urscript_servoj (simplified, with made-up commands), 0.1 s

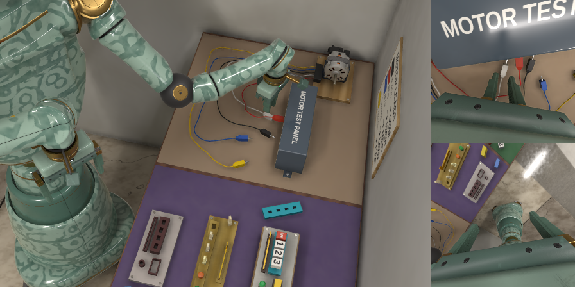R joints 115 16 -97 100 -104 103 -129, 411 -15 1119, 0 0 -100, 0 -100 0, 110. L joints 51 14 75 75 97 123 76, 347 624 856, 0 0 -100, 30 -95 0, 22. Torso joints 364. Base. Camera 1050 -156 2086, -45 37 -81, 61 79 2
right: servoj([2.0057, 0.2722, -1.6870, 1.7516, -1.8198, 1.8021, -2.2572])
right: rq_move(0)
left: servoj([0.8833, 0.2481, 1.3027, 1.3055, 1.6980, 2.1501, 1.3312])
left: rq_move(205)
set_torso([0.364])
set_base([0.000, 0.000, 0.0000])

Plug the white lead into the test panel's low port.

left: servoj([0.8690, 0.2479, 1.3096, 1.2845, 1.7323, 2.1128, 1.3380])
set_base([0.000, 0.000, -0.0001])
